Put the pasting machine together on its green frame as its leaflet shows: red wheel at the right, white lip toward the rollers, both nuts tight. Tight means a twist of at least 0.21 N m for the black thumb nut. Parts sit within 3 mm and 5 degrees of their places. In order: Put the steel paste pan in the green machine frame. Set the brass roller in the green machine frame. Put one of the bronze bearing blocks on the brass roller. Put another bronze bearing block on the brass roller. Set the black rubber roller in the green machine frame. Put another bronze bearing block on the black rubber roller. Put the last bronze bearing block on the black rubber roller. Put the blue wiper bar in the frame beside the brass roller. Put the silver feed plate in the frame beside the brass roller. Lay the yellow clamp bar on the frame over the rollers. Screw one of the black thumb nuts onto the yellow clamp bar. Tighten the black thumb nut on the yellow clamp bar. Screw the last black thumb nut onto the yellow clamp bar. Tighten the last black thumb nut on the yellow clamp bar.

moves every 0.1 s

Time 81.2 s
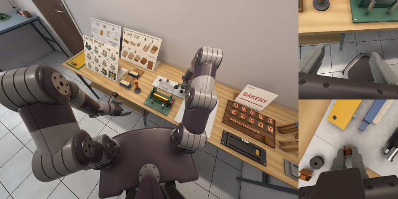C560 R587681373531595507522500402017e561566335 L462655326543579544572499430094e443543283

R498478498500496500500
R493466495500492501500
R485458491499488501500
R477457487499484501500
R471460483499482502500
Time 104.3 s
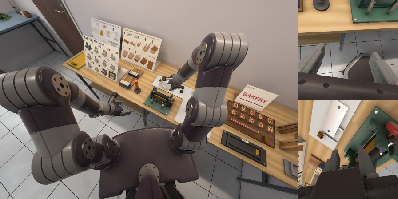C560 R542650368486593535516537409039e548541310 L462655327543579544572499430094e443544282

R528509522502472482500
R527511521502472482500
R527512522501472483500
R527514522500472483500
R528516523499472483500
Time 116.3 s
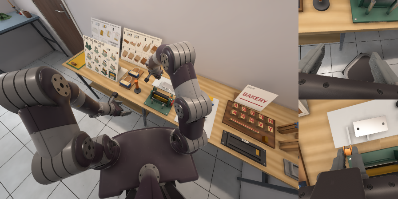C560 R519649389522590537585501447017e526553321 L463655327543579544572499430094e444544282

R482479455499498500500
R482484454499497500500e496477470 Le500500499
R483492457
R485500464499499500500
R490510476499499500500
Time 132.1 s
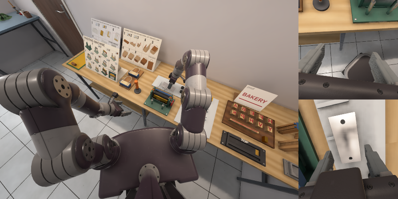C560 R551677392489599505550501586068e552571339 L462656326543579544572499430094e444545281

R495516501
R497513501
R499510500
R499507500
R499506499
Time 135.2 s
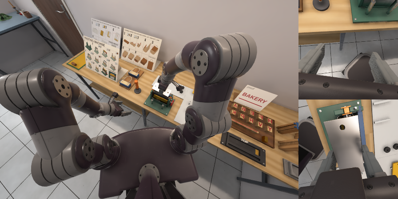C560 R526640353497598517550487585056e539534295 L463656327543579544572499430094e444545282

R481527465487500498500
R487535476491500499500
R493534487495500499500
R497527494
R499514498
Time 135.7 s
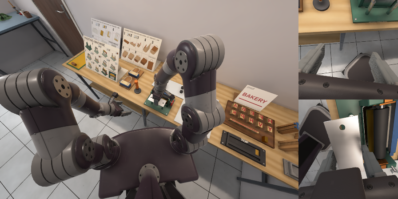C560 R519656339500600500550500587056e532540304 L463656327543579544572499430094e444545282

hold
R501499498
hold
R501500500
R502505505
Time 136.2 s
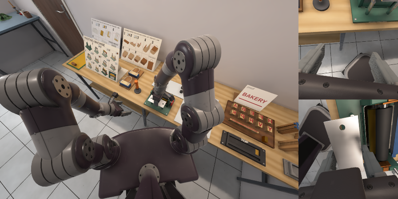C560 R519657339500600501550499587056e532541306 L463656327543579544572499430094e444545282

R505511509
R506514510500500501500
R505514508501500501500
R503512504
R501510501
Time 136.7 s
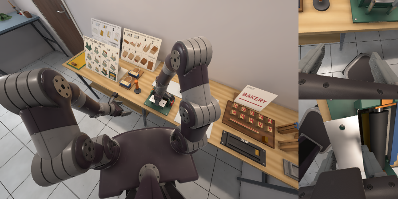C560 R521664343499600501550500587056e531546312 L463656327543579544572499430094e444545282

R500508500
R500507499
R501506499
R501506499
R500506499
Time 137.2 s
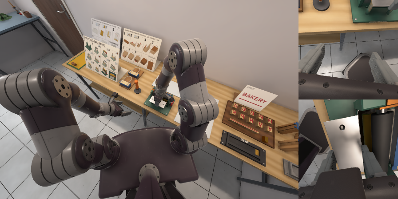C560 R521669344499600501550500587056e531548316 L463656327543579544572499430094e444545282

R500506499
hold
hold
hold
R500499499500500500510
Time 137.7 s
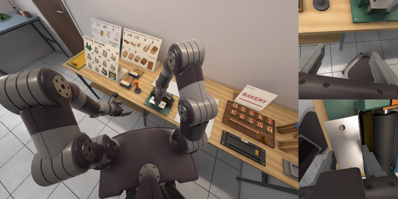C560 R521670344499600501550499587056e530549317 L463656327543579544572499430094e444545282

R500499499500500500504
R500498499
R501489499
R501477499
R504464500
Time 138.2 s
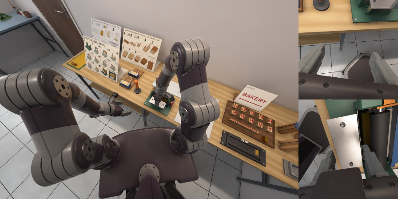C560 R521664344499600501550499587060e531546313 L463656327543579544572499430094e444545282

R510457501499500499500
R523459504498500497500
R536467507498500497500
R547478510498500497500
R553486511498500496500
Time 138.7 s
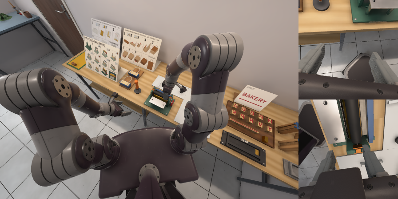C560 R538647347503600499549500587060e540538303 L463656327543579544572499430094e444545282

R555493511497500495500
R556499511497500495500
R556503512498500495500
R556506512498500495500
R556508511498500495500
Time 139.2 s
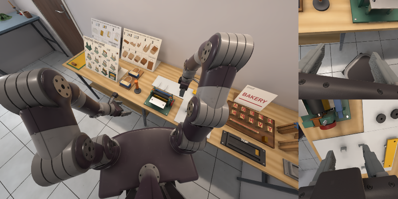C560 R567648353509599494549501587060e551541309 L462656327543579544572499430094e443545282

R556510511498500495500
R555511511498500495500
R555513511498500495500
R554514512499500495500
R554515511499500495500
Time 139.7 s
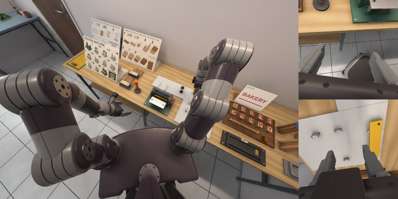C560 R592654359515598490550501587060e565550318 L462656327543579544572499430094e443545282

R554516511499499495500
R553517510499499495500
R552518510499500495500
R548519510499500496500
R538517507499500496500
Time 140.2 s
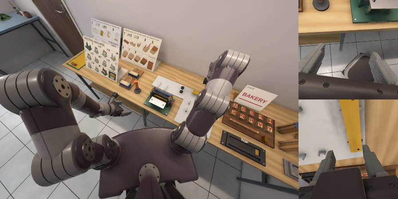C560 R621664365522597486549501587060e579564326 L462656327543579544572499430094e443545282

R527513504
R514507502
hold
hold
hold
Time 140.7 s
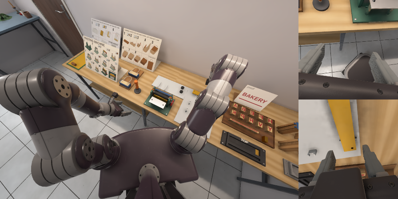C560 R626667366524596486549500587060e583570328 L462656327543579544572499430094e443545282

hold
hold
hold
R499498500
hold
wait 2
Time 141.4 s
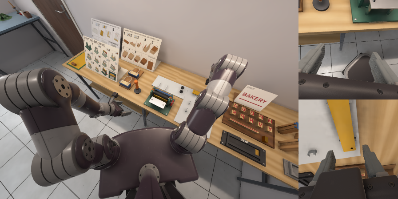C560 R626667367524596487549500587060e582570328 L462656327543579544572499430094e443545282

R497508499500500500494
R494517500
R494524501
R496524501
R499523498
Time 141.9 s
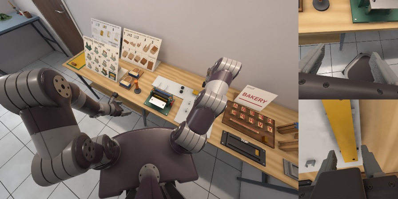C560 R624676367524596486549500587054e583576331 L462656327543579544572499430094e443545282

R502520496
R503515496
R502511497
R501505499
hold
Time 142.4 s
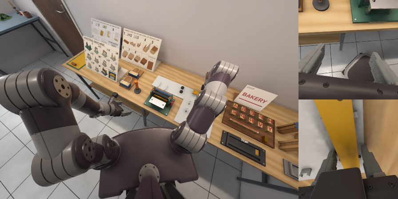C560 R626684366524596486549500587054e585581332 L462656327543579544572499430094e443545282

hold
hold
R499499499500500500460
R499499499500500500460
R499499499500500500460
R500498499501500500490
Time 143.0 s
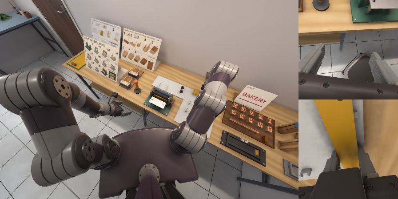C560 R626684366524596486549500587040e585581332 L462656327543579544572499430094e443545282

R499493499500500500490
R498483499500500500490
R491472499
R480462497
R469460496
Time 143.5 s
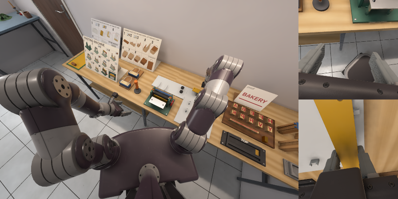C560 R620672366524596487549499587040e581572330 L462656326543579544572499430094e443545282

R461463495
R456468495
R453472495
R451475494
R450477494
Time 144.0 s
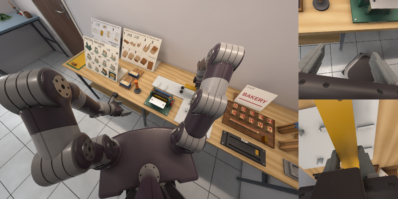C560 R597658363524596487549499587040e567556324 L462656327543579544572499430094e443545282

R449479494
R448481494
R448484494
R448485494499500500500
R447486494
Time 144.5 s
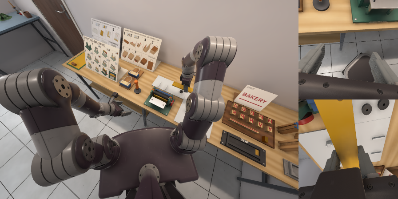C560 R570649361525596487549499587040e552548319 L462656327543579544572499430094e443545282

R446488493e474489494 Le500500499
R446490494500501501500
R447493494
R448497494
R451500494
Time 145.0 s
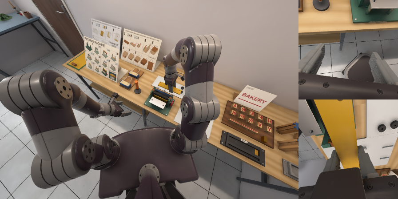C560 R546647359525596487550499587040e539545316 L463657327543579544572499430094e444546282

R461506495
R475512497
R488512498
R496506499
hold
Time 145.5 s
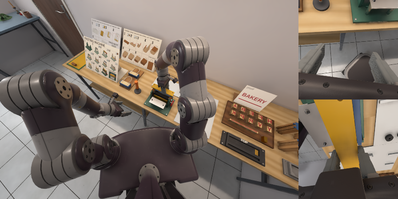C560 R534651357524596486550500587040e533548317 L463657327543579544572499430094e444546281

hold
hold
hold
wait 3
R501500499
R501503499501500500500
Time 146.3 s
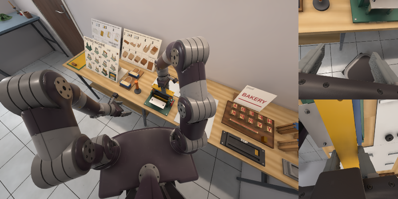C560 R534651357524596486550500587040e533548318 L463657327543579544572499430094e444546281

R501504499
R501505498
R501505498
R500504499
R500504500
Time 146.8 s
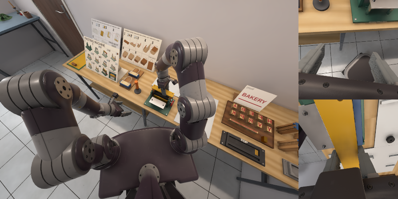C560 R534655357524596487550500587040e533549319 L463657327543579544572499430094e444546282

R500505499
R500505499
R500504499
R500504499
R501504499
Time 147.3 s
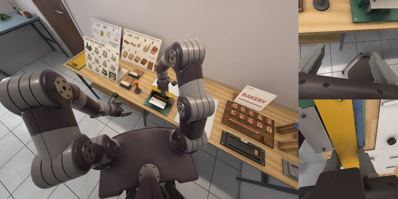C560 R534658357524596487550500587040e532551320 L463657327543579544572499430094e444546281

R501503499
R500501499
hold
hold
R500500499500500500511
hold
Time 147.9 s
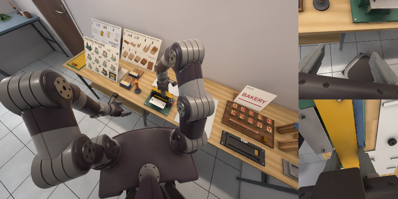C560 R534658357524596487550499587041e532551321 L463657327543579544572499430094e444546282

hold
hold
R500493500500499500500
R497482501500498501500
R499474504500495502500
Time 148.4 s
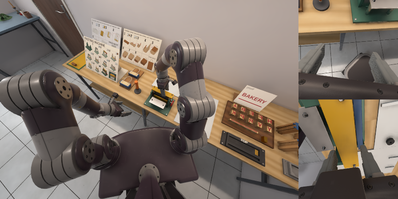C560 R533655358523596487548500588051e532550319 L463657327543579544572499430094e444546281

R506470507499490504500
R518477513499484506500
R531490519499479507500
R541505521498475508500
R545516522499472509500
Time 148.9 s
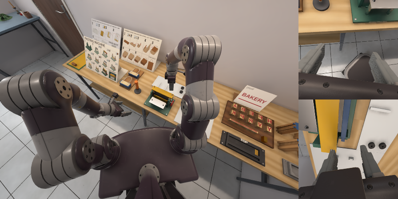C560 R547649367515599492514506599051e541547318 L463657327543579544572499430094e444546282

R546523522500470509500
R545527521501469509500
R543529520502470508500
R541531518503471507500
R534530515504477506500
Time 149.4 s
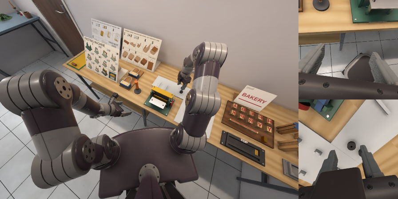C560 R569663377502600497460503592051e556557329 L462657326543579544572499430094e443546281

R525525511503484504500
R515517506502490502500
hold
R500502499
hold
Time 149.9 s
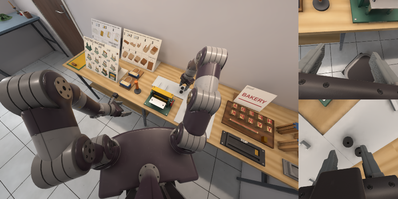C560 R575670380500600500449500586051e562564332 L462657326543579544572499430094e444546281

hold
hold
R500507500500500500495
R501516500
R501523499
R501524499
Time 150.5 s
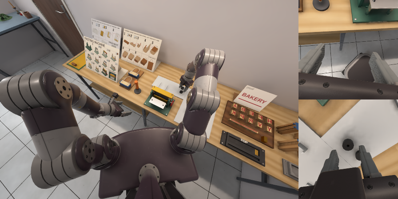C560 R575676380500600499449500586046e563568335 L462657327543579544572499430094e443546281

R501522499
R500518499
R500514499
R499510499
R499506499
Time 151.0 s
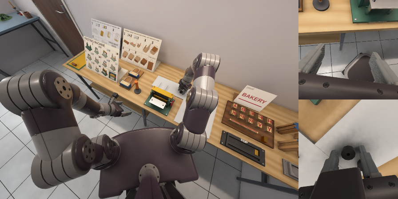C560 R575685380500600499449500586046e564575338 L462657326543579544572499430094e443546281

hold
hold
R500498499
hold
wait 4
R499498499501500500460
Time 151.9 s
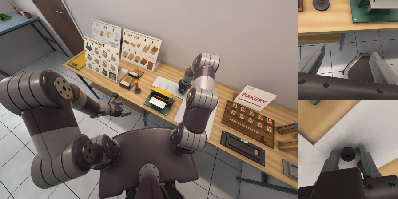C560 R575686380500600500449500586046e564575338 L462657326543579544572499430094e443546281

R499498499501500500460
R500499499500500500460
R500499499500500500490
R500494499500499500490
R499485499500498500490
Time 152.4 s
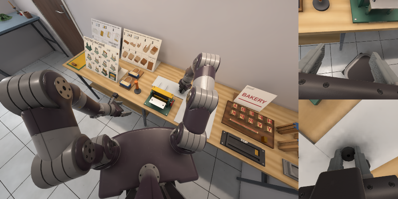C560 R575684380500600500449499586027e564574337 L462657326543579544572499430094e443546281

R497472496500495500500
R492461492500490500500
R486457486500486500500
R480457482499484500500
R475460477499483500500
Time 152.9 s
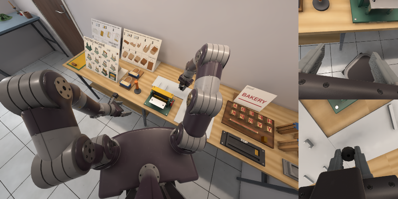C560 R570667375500600501434499575027e559559329 L462657327543579544572499430094e443546281

R471464473499482500500
R469468471499482500500
R467472469499482501500
R467477469499483501500
R467482469499485501500
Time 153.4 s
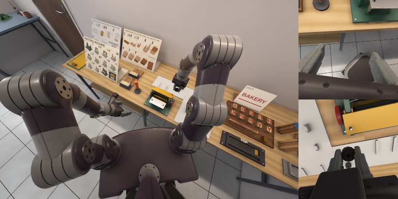C560 R553650360501600501412500548027e549544313 L463657327543579544572499430094e444546282

R473490474499489501500
R481498482499493501500
R489503490499496501500
hold
R499500498
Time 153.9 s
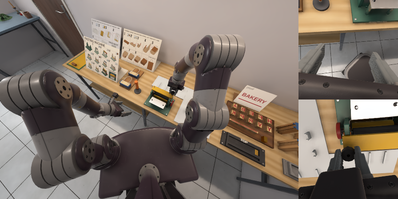C560 R546650353500600500408500540027e546541307 L463657327543579544572499430094e444546282

hold
hold
R500503499
R500506499
R500507499
R500506499
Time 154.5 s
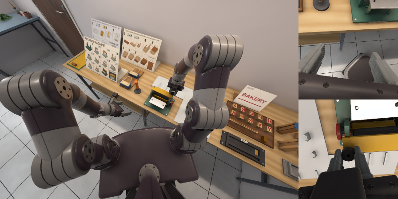C560 R546651353500600500408500540027e546541309 L463657327543579544572499430094e444546282

R500505499
R500505499
hold
hold
hold
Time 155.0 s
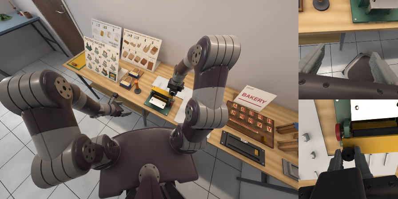C560 R546653353500600500408500540027e546542310 L463657327543579544572499430094e444546282

R500502499500508500500
R500502499500518500500
R500502499500533499500
R500502499500546499500
R500502499500553500500
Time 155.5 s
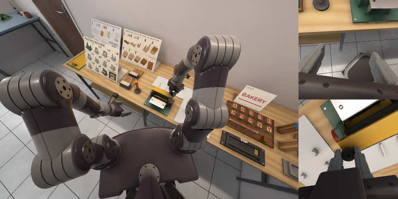C560 R546653353500600501441499581027e545542310 L462657327543579544572499430094e444546282

R500502499500554500500
R500502499499554499500
R500502499499555500500
R500502499500555500500
R500502499500555500500
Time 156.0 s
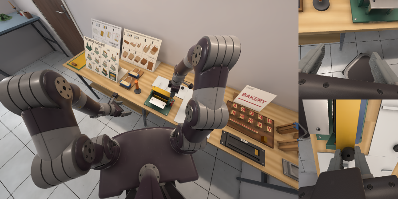C560 R546653353500600501535499594027e546542310 L463657327543579544572499430094e444546282

R500502499499554500500
R500502500499554500500
R500502500500555500500
R500502500500555500500
R500502500499555500500
